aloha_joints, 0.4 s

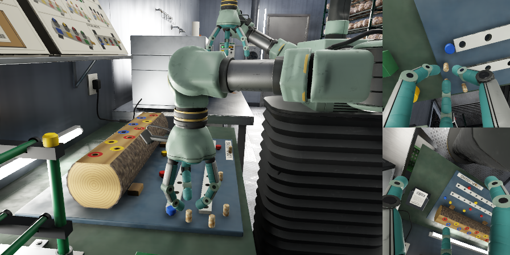R joints 118 31 -72 109 -110 142 123, 362 -123 338, 0 0 -100, 0 100 0, 142, tips 0 -82 147, 71 41 147, -71 41 147. L joints 97 75 -99 97 -122 106 -87, 436 486 60, 0 0 -100, 25 -97 0, 26, tips 0 21 147, 18 -11 147, -18 -10 146. Torso joints 325. Base. Camera 392 957 331, 9 -96 -26, -100 -10 2
[1.688, 1.307, -1.721, 1.692, -2.130, 1.851, -1.523, 0.18, 0.000, 0.021, 0.147, 0.018, -0.011, 0.147, -0.018, -0.010, 0.146, 2.068, 0.538, -1.263, 1.894, -1.921, 2.482, 2.139, 1.00, 0.000, -0.082, 0.147, 0.071, 0.041, 0.147, -0.071, 0.041, 0.147, 0.325, 0.000, 0.000, 0.000]

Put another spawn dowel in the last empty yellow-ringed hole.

[1.632, 1.306, -1.721, 1.690, -2.117, 1.779, -1.490, 0.18, 0.000, 0.021, 0.147, 0.018, -0.011, 0.147, -0.018, -0.010, 0.146, 2.068, 0.538, -1.263, 1.894, -1.921, 2.482, 2.139, 1.00, 0.000, -0.082, 0.147, 0.071, 0.041, 0.147, -0.071, 0.041, 0.147, 0.325, 0.000, 0.000, 0.000]
